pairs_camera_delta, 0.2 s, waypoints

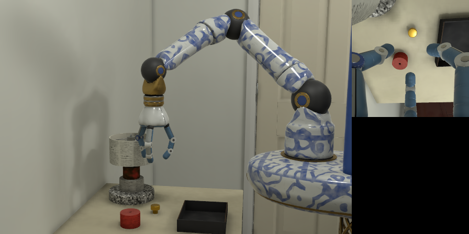R -66 113 1332, -1 99 15, 75 11 -66, 56, tips 0 -36 147, 31 18 147, -31 18 147. Base. Camera 489, 0 -99 -15

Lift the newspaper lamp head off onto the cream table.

position x=-15 y=-51 z=+17 rotation rx=-0.5 ry=-1.9 rz=-0.8 grip=+1 thumb thumb_x=+0 thumb_y=+0 thumb_z=+0 index index_x=+0 index_y=+0 index_z=+0 middle middle_x=+0 middle_y=+0 middle_z=+0
